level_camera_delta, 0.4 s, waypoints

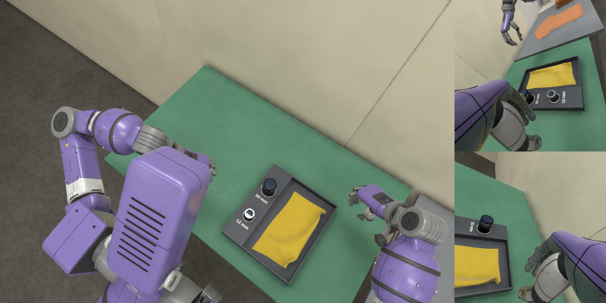R 363 832 241, 0 100 0, -30 0 96, 25, tips 15 27 125, 21 66 126, 4 67 125, -13 66 121. L -94 833 335, 0 100 0, -100 0 5, 24, tips 15 -27 124, 21 -66 125, 4 -67 125, -13 -66 121. Base. Camera 1041, -1 89 46, 100 1 0

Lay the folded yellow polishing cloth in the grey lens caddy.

done
